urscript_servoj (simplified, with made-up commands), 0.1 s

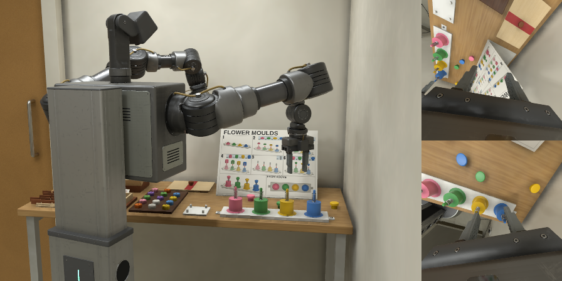R joints 110 45 -120 89 -75 14 -96, 556 -409 169, 1 0 -100, 74 -68 1, 53. L joints 114 -4 -114 52 -68 36 91, 658 3 302, 11 -22 -97, 88 47 -1, 63. Torso joints 733. Base. Camera -1122 -854 574, 89 42 -17, 43 -90 -1
right: servoj([1.9259, 0.7861, -2.0964, 1.5451, -1.3059, 0.2483, -1.6701])
right: rq_move(133)
left: servoj([1.9957, -0.0734, -1.9933, 0.9103, -1.1852, 0.6334, 1.5868])
left: rq_move(109)
set_torso([0.733])
set_base([0.000, 0.000, 0.0000])

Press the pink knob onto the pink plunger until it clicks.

right: servoj([1.9121, 0.6610, -2.0816, 1.5070, -1.2887, 0.2879, -1.6136])
left: servoj([1.9981, -0.0732, -1.9930, 0.9101, -1.1864, 0.6354, 1.5864])
set_torso([0.732])
set_base([0.000, 0.000, -0.0005])
